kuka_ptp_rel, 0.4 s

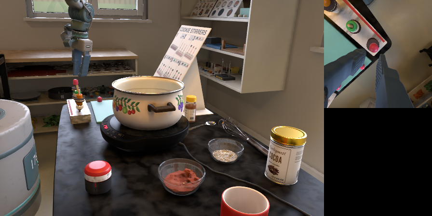R joints -58 37 98 12 46 18, 299 506 154, -13 8 -99, -52 84 13, 27. Torso joints 146. Base. Camera 284 -710 397, 29 90 -32, 95 -30 2

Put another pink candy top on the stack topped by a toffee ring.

PTP_REL {A1 1.98, A2 8.32, A3 -8.96, A4 -2.03, A5 0.37, A6 -13.69}
